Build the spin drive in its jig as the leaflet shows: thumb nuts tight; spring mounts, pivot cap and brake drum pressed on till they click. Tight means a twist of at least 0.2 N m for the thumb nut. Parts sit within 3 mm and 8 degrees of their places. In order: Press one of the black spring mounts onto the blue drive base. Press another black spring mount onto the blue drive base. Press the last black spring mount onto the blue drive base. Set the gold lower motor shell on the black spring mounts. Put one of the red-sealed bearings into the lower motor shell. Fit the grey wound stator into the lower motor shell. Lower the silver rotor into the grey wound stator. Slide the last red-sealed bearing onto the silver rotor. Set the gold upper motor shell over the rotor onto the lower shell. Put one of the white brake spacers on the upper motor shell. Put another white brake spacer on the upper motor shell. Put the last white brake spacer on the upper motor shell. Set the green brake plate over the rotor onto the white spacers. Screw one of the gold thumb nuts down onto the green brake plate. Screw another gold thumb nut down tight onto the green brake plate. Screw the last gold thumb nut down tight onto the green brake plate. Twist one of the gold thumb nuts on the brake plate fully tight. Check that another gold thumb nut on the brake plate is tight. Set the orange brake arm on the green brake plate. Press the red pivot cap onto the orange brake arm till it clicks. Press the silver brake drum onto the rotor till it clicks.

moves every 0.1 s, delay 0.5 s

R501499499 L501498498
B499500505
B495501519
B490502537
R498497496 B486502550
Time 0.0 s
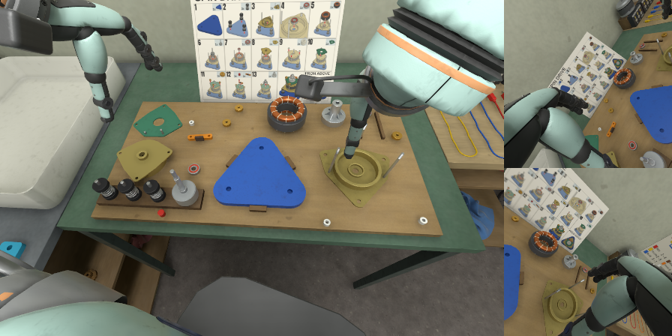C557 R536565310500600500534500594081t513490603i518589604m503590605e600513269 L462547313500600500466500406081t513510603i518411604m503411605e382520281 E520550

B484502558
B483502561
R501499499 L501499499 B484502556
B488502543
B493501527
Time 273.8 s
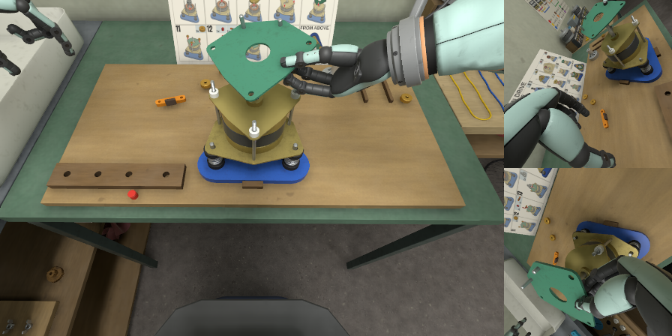C560 R513550317402497519500599516000t512534604i521543604m505544605e610497264 L427554326500600500417500444040t513497604i513424605m505463562e374541258 E500546

R501504499495496506500
R500507499497497505500e501513507
R500510498499498503500i497483491m498482487
R500512499
R500510499
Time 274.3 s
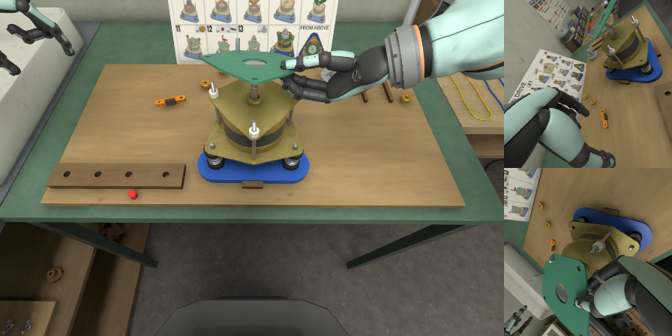C560 R513552317401487510488599505000t514535604i518546605m505542604e615509267 L427554326500600500417500444040t513497604i513424605m505463562e374541258 E500546

R500509498
R501505498t500534479i496485492
R501501498500500500500
hold
hold
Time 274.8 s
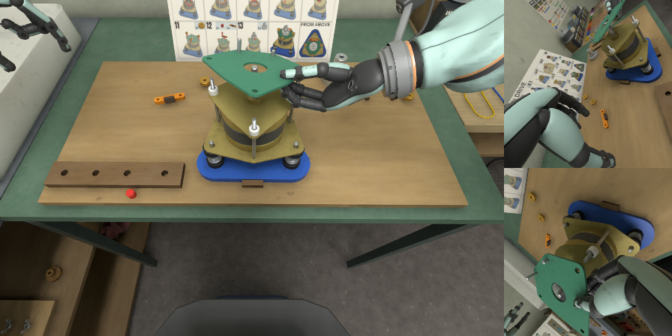C561 R513556316402482507482598500000t514534604i520545605m505542604e616514270 L427553326500600500417500444040t513497604i513424605m505463562e374540258 E500546

R500498499501500499500
R500498499502499499500
R500498499502499498500
R500497499502499498500
R500497499503499498500
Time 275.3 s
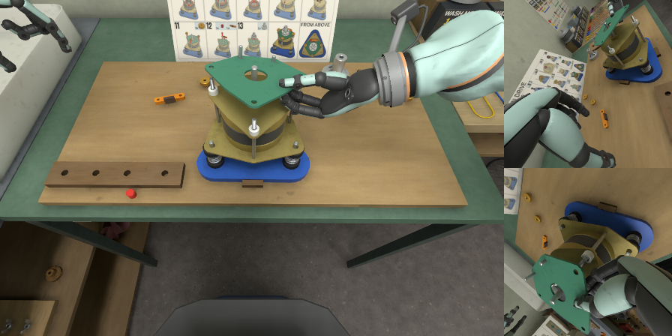C560 R513559316402482507482598500000t514534604i521545604m505542605e616516271 L427553326500600500417500444040t513497604i513424605m505463562e374540258 E500546

R501498499503500498500
R501498499503500498500
R500497499503499498500
R500498498502499498500
R500498498502499498500
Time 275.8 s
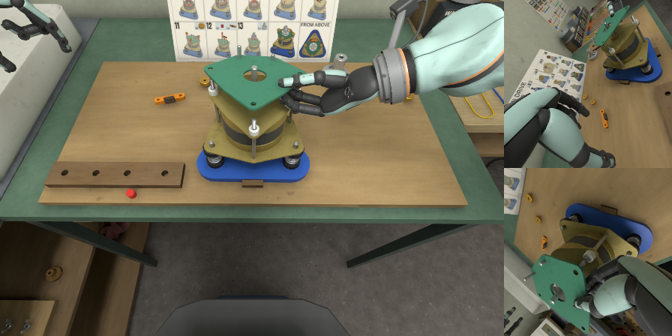C560 R513559316401486505486599503000t514534604i521544604m505542605e615514271 L427553326500600500417500444040t513497604i513424605m505463562e374540258 E500546

R500498499502499498500
R500497499503499498500
R500498499503499498500
R500498499502500498500
hold
